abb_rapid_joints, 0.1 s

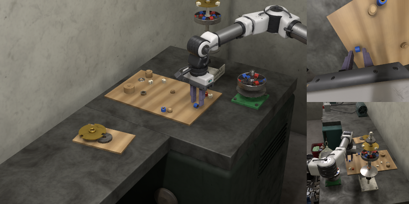R joints 46 96 -92 100 -85 87 -7, 754 34 897, 0 0 -100, 87 -49 1, 27. Torso joints 618. Base. Camera 464 1569 1856, 25 -82 -52, -96 -27 -3
MoveAbsJ [46.4,95.7,-91.5,100.4,-85.0,87.5,-6.6], vmax, fine, tool0;
g_MoveTo 27.1;
Set_torso [617.6];
Set_base [0.0,0.0,0.0];

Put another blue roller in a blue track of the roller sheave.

MoveAbsJ [46.4,95.3,-92.0,100.5,-85.5,87.0,-6.6], vmax, fine, tool0;
